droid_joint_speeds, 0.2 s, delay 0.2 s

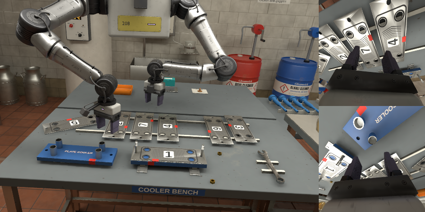R joints 77 31 -120 100 69 -56 -61, 447 -151 126, 1 0 -100, -65 -76 0, 59. L joints 41 29 -105 130 33 -92 66, 183 72 128, 1 0 -100, 64 76 1, 59. Torso joints 573. Base. Camera 1358 -114 606, -91 17 -39, 16 99 5

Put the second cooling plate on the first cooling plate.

[0.00, -0.04, -0.13, 0.17, -0.18, 0.04, -0.31, 0.37, -0.50, -0.53, -0.03, -0.26, -0.34, -0.36, 0.74, 0.37, 0.003, 0.000, 0.000, 0.00]
